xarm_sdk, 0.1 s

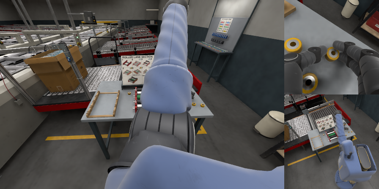R -154 -1015 25, -65 -41 -64, -68 69 25, 17, tips 0 -21 175, 15 11 174, -15 25 178. Base. Head -74 37. Camera 75 -94 653, 22 -77 -60, -96 -28 0
arm.set_servo_cartesian([-153.6, -1015.4, 24.7, 159.1, -46.6, -120.1])
arm.set_gripper_position(93)
arm.move_thumb(0.0, -20.8, 175.2)
arm.move_index(15.2, 11.4, 174.3)
arm.move_middle(-15.2, 25.4, 178.5)
base.move(0.0, 0.0, 0.0)
head.move(-73.8, 36.7)

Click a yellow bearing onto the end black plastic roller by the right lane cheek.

arm.set_servo_cartesian([-153.9, -1016.0, 34.9, 160.7, -45.3, -121.3])
arm.set_gripper_position(18)
arm.move_thumb(0.0, -6.4, 169.2)
arm.move_index(15.2, 7.9, 172.8)
arm.move_middle(-15.2, 4.4, 171.0)
base.move(-0.1, 0.0, 0.0)
